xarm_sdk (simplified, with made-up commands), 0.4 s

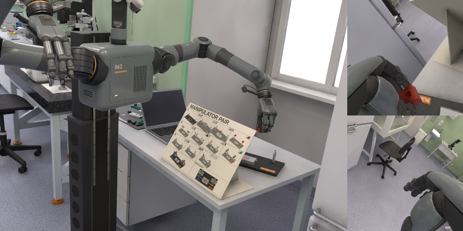R 337 -447 532, 0 0 -100, 98 -19 0, 96, tips 17 -13 122, 29 106 123, 6 107 125, -18 107 121. L 484 490 199, -3 0 -100, -81 58 2, 26, tips 17 -26 123, 26 -69 124, 6 -69 124, -14 -43 56. Base. Camera 1141 -927 715, -61 73 -31, 75 66 7
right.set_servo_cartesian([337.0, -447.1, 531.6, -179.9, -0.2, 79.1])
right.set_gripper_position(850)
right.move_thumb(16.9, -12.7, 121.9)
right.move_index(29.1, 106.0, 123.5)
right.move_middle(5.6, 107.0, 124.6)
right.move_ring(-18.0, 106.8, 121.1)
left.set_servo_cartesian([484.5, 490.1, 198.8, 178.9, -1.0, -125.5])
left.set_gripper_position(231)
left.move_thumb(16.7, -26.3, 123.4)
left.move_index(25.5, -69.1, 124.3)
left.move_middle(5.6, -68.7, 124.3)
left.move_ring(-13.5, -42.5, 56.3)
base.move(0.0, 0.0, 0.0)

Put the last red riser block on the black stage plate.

right.set_servo_cartesian([337.1, -446.9, 531.7, -179.8, -0.3, 79.1])
right.move_thumb(16.8, -12.7, 121.9)
right.move_index(29.1, 105.9, 123.5)
left.set_servo_cartesian([526.7, 534.1, 147.8, 179.4, -0.5, -93.1])
left.set_gripper_position(96)
left.move_thumb(19.7, -51.3, 115.4)
left.move_index(24.6, -55.5, 120.4)
left.move_middle(5.6, -55.5, 119.4)
left.move_ring(-13.4, -42.4, 56.4)
